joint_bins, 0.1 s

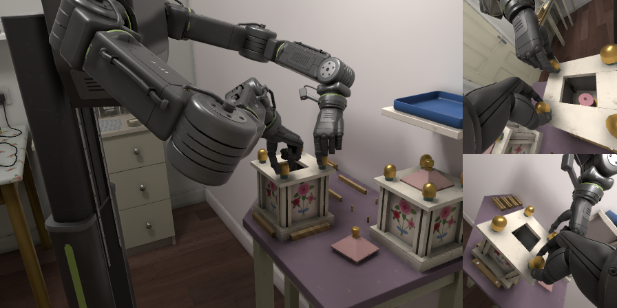R joints 59 42 -90 128 28 -67 59, 393 -39 178, -1 -1 -100, 81 58 -1, 10, tips 10 24 104, 14 58 105, 5 36 57, -8 34 51, -18 34 46. L joints 70 25 -88 80 105 -61 -63, 488 10 176, 1 2 -100, 31 95 2, 10, tips 16 -24 104, 13 -58 105, 5 -36 59, -9 -33 53, -18 -33 48. Torso joints 850. Base. Camera 352 -877 555, -8 92 -37, 100 6 -6

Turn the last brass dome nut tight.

142 134 118 121 157 160 82 40 128 128 128 128 128 128 128 128 128 128 128 128 128 128 128 131 138 120 148 105 154 183 35 128 128 128 128 128 128 128 128 128 128 128 128 128 128 128 128 128 128 128
